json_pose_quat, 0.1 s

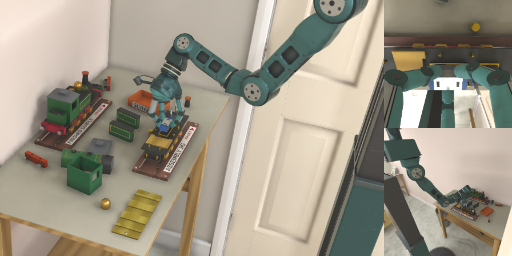R 498 -91 99, -5 1 -100, -52 -85 2, 27, tips 0 -19 151, 17 10 151, -22 13 153. Base. Camera 143 1373 1013, 15 -84 -52, -96 -25 12
{"arm": {"position": [0.498, -0.091, 0.099], "rotation": [0.004, 0.962, -0.271, -0.023], "gripper": 0.027, "thumb": [0.000, -0.019, 0.151], "index": [0.017, 0.010, 0.151], "middle": [-0.022, 0.013, 0.153]}, "base": [0.000, 0.000, 0.000]}

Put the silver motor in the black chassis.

{"arm": {"position": [0.498, -0.091, 0.095], "gripper": 0.012, "thumb": [0.000, -0.011, 0.147], "index": [0.007, 0.004, 0.146], "middle": [-0.006, 0.003, 0.145]}}
